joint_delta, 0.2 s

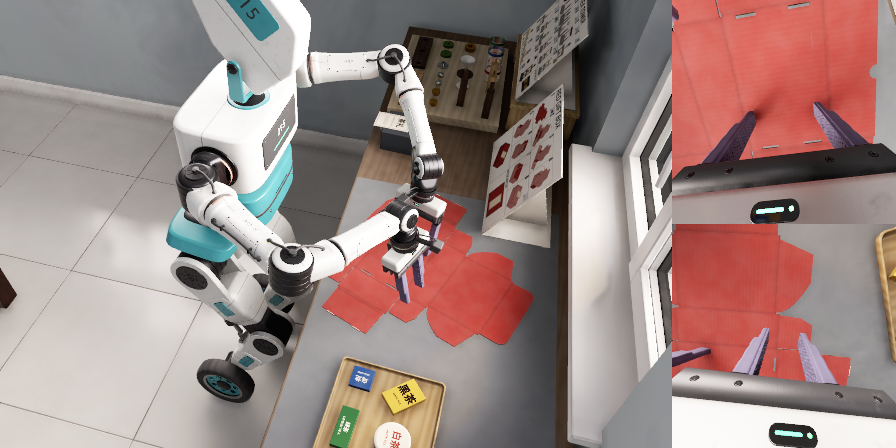R joints 90 32 -97 92 -101 78 -95, 539 -138 63, 21 -1 -98, -38 -92 -7, 50. L joints 101 16 -122 82 -67 59 -52, 493 58 16, -4 -13 -99, -95 31 0, 100. Torso joints 291. Base. Camera 629 -1071 1298, -20 65 -74, 95 32 2

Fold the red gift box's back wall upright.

R485454517376582525379500 L487499498494498492489501 B500500500
